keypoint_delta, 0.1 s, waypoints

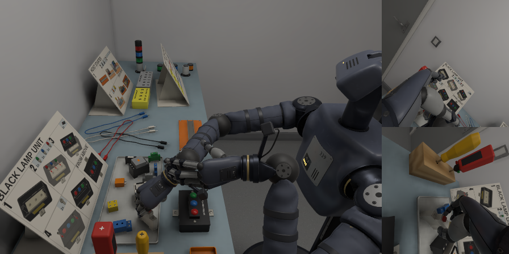R -106 682 566, -31 91 29, -67 0 -74, 17, tips 15 24 124, 15 70 125, 6 44 75, -10 40 66, -21 39 60. L 11 404 513, -66 17 73, 74 -4 68, 96, tips 15 12 123, 21 -106 124, 4 -106 125, -13 -107 122, -28 -104 102. Base. Camera 753, 3 54 84, 100 -5 0

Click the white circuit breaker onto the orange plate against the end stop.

R500502500494500494507499508t500506500i500493500m500501499r500500501l500500500 L500500500 B500500501
